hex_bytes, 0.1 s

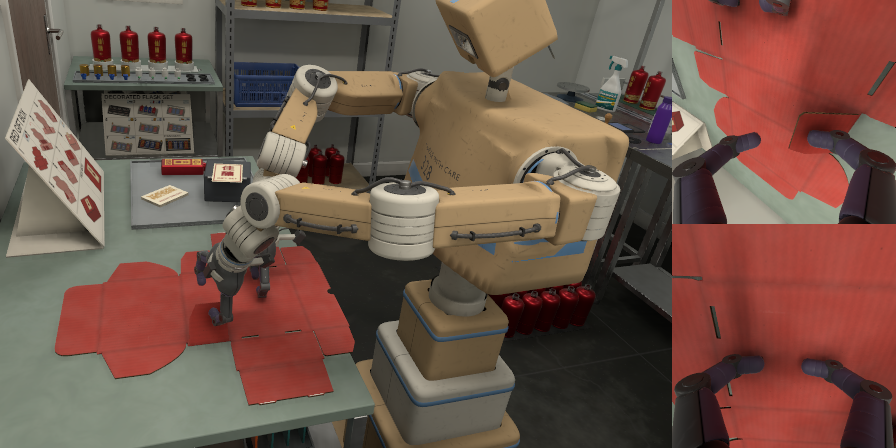R -99 687 969, -7 100 1, 29 3 -96, 37, tips 0 -28 127, 0 25 126. L -179 631 841, -38 86 35, 46 50 -73, 48, tips 0 33 130, 0 -32 131. Base. Camera 685, 5 47 88, 100 -10 0

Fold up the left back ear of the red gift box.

8007FB801800800800A048008008008008008008227FC87F8048047EA9EF800800800800800800800800800
